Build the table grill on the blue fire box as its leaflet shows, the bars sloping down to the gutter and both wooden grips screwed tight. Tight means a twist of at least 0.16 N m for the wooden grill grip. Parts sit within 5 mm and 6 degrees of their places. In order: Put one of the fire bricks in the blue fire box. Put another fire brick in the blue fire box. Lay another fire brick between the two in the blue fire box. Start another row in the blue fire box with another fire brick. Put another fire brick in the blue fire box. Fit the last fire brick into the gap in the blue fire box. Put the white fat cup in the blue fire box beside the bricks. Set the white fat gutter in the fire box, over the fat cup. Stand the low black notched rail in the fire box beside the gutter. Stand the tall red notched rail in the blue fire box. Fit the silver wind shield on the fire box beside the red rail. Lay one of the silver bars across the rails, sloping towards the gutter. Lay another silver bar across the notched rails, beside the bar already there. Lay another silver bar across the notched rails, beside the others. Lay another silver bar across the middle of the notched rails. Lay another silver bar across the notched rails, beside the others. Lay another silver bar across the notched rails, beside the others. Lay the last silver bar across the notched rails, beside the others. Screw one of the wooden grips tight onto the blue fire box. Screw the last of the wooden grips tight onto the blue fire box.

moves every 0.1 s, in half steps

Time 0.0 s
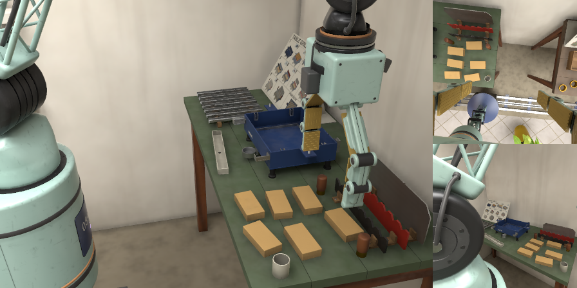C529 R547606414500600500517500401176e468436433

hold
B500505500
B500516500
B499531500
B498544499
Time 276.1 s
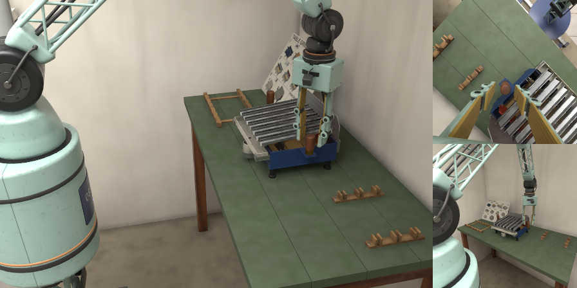C529 R568652541500600500424500565060e501472519

R497434501
R489426496
R479422492
R468422491
R462424490
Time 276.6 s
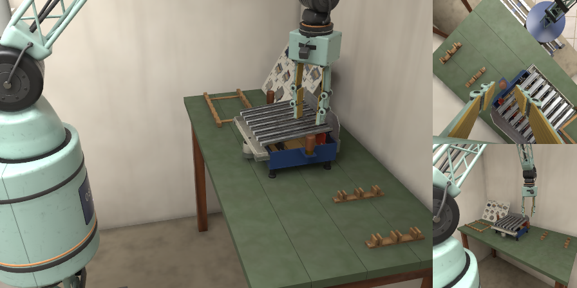C529 R564632540501600500424500565060e489458516

R457428487499500502500
R460436486
R468450488
R477464491
R489484496
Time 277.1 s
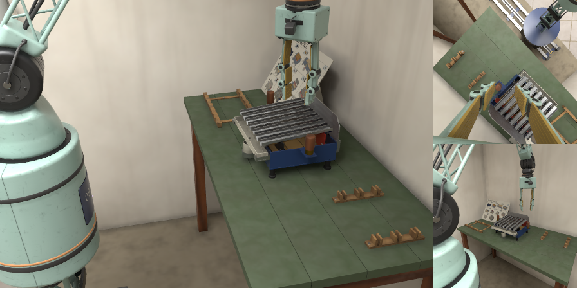C529 R555616536501600500424501565060e475446511

hold
hold
hold
hold
hold
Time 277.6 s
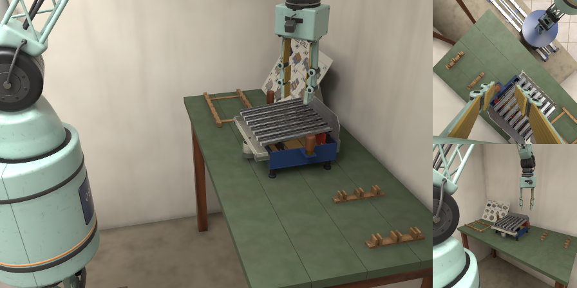C529 R554615536500600500424500565060e475446511

hold
hold
hold
hold
hold
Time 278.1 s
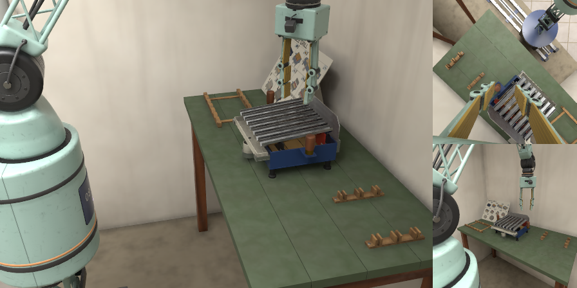C529 R554615536500600500424500565060e476446511

hold
hold
hold
hold
hold
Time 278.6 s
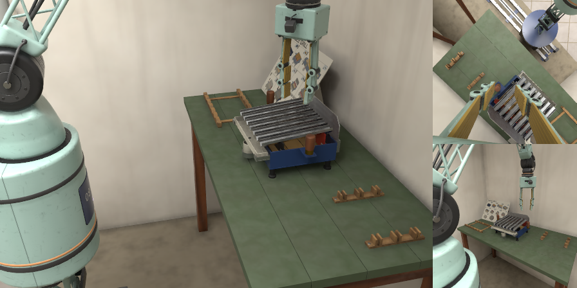C529 R554615536500600500424500565060e476446511

done
